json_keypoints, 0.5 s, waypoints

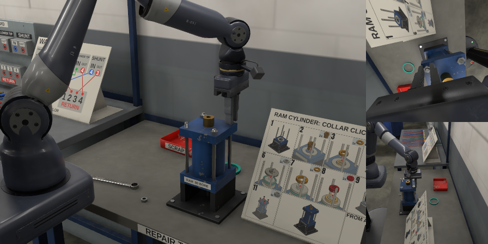R 448 -327 247, 0 -1 -100, -100 -4 0, 16. Base. Camera -528 -850 665, 77 53 -36, 57 -82 -2
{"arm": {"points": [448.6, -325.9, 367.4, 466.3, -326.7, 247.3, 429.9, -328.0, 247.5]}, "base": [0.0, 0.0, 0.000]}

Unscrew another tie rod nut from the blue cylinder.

{"arm": {"points": [450.2, -323.1, 368.0, 469.8, -305.8, 248.1, 431.1, -339.8, 247.9]}, "base": [0.0, 0.3, 0.001]}
